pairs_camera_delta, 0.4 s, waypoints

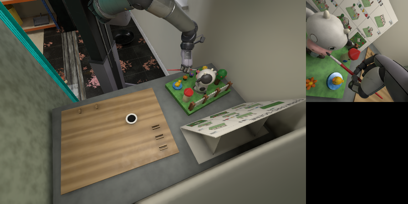R 167 -166 755, -10 44 89, 7 90 -44, 0, tips 14 30 90, 16 44 92, 5 38 54, -8 36 48. Base. Camera 702, 1 -54 -84

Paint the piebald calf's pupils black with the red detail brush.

position x=+2 y=+26 z=-8 thumb thumb_x=+0 thumb_y=+4 thumb_z=-2 index index_x=+0 index_y=-4 index_z=-3 middle middle_x=+0 middle_y=+0 middle_z=+0 ring ring_x=+0 ring_y=+0 ring_z=+0 | base forward=+0 left=+0 turn_left=+0.0
